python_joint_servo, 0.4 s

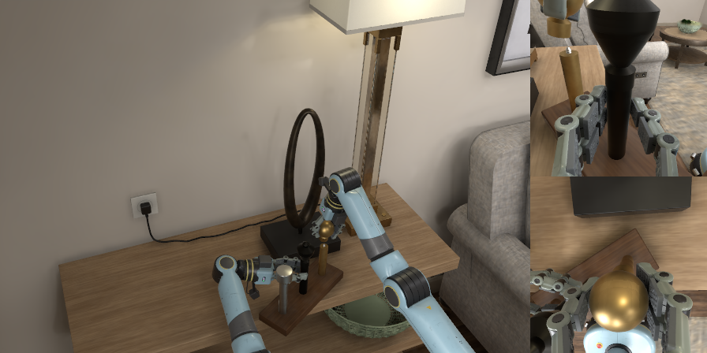R joints 122 -8 25 6 -112 -167, 748 -102 946, 25 8 -96, -1 -100 -9, 42. L joints 98 -5 27 81 -102 -76, 697 -14 870, -24 -96 -16, -97 24 -1, 25. Torso joints 92. Camera -428 570 2100, 75 -31 -58, -38 -93 1
right.servo_j([2.135, -0.142, 0.434, 0.109, -1.951, -2.916])
right.gripper.move(0.042)
left.servo_j([1.718, -0.092, 0.471, 1.414, -1.772, -1.332])
left.gripper.move(0.025)
torso.move(0.092)

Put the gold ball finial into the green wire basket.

right.servo_j([2.104, -0.144, 0.485, 0.027, -1.910, -2.920])
right.gripper.move(0.032)
left.servo_j([1.713, -0.091, 0.480, 1.423, -1.771, -1.326])
left.gripper.move(0.000)
